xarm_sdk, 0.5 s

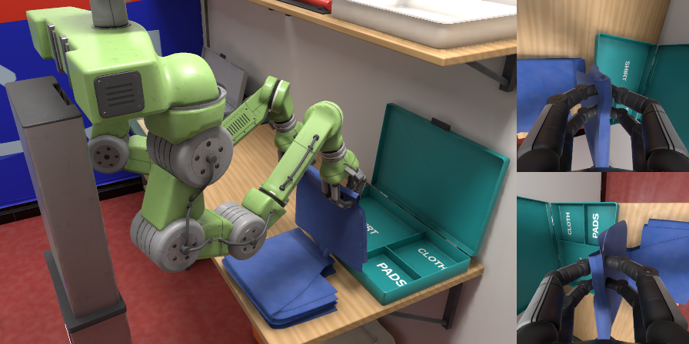R 519 -132 283, 37 0 -93, -93 0 -37, 3, tips 18 -11 144, 18 8 142, -18 9 142, -18 -11 144. L 520 67 284, 37 0 -93, 93 0 37, 3, tips 18 10 144, 18 -9 143, -18 -9 143, -18 9 143. Base. Camera -188 -881 920, 45 75 -48, 86 -52 -1
right.set_servo_cartesian([519.4, -131.8, 283.4, -158.3, 0.1, -90.1])
right.set_gripper_position(22)
right.move_thumb(18.4, -11.0, 143.9)
right.move_index(18.4, 8.2, 142.4)
right.move_middle(-18.4, 8.6, 142.0)
right.move_ring(-18.4, -10.6, 144.2)
left.set_servo_cartesian([520.3, 66.8, 284.0, 158.0, -0.1, 89.8])
left.set_gripper_position(18)
left.move_thumb(17.9, 10.0, 143.6)
left.move_index(18.4, -8.8, 142.6)
left.move_middle(-18.4, -9.3, 143.4)
left.move_ring(-18.4, 9.1, 143.3)
base.move(0.0, 0.0, 0.0)

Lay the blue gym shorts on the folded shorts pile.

right.set_servo_cartesian([525.2, -131.4, 252.7, -157.3, 0.1, -90.2])
right.set_gripper_position(0)
right.move_thumb(18.4, 16.3, 127.1)
right.move_index(18.4, -27.9, 117.3)
right.move_middle(-18.4, -26.7, 117.9)
right.move_ring(-18.4, 29.5, 115.1)
left.set_servo_cartesian([525.2, 67.3, 252.9, 157.6, 0.0, 89.9])
left.set_gripper_position(0)
left.move_thumb(18.2, -16.1, 126.5)
left.move_index(18.4, 28.2, 116.6)
left.move_middle(-18.4, 28.2, 116.2)
left.move_ring(-18.4, -29.8, 115.3)
base.move(0.1, 0.1, 0.0)
